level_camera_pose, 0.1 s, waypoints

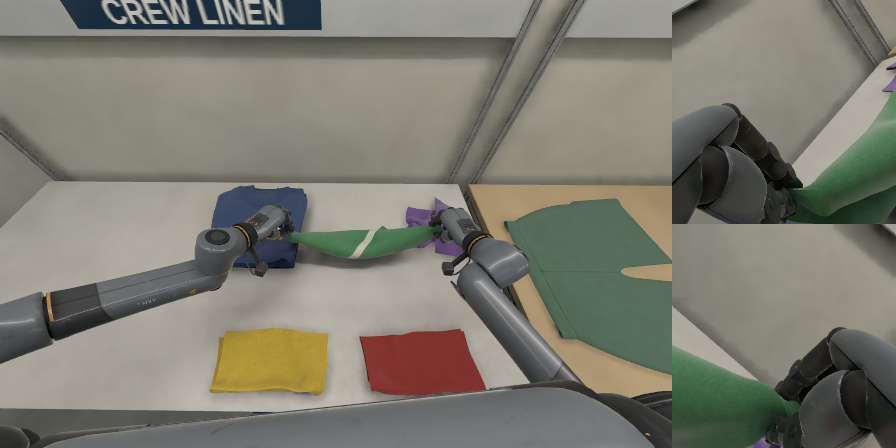R 273 552 411, -7 89 45, -14 -45 88, 4, tips 16 35 124, 24 56 125, 6 54 126, -13 47 121. L -132 553 412, 23 90 38, -45 44 -77, 0, tips 12 -40 123, 24 -51 125, 6 -55 126, -13 -47 121. Base. Head -5 52. Camera 1536, 0 79 61, 100 0 0
R568638353493589545486455588004t500500500i500500500m500500500r500500500 L467638353523590538455544423000t500500500i500500500m500500500r500500500 B500500500 E500500

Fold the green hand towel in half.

R568645343493590542486457589001t508542477i498474487m500484492r501495497 L467645343521591536455542421000t511460477i498526486m500516492r499499500 E500498
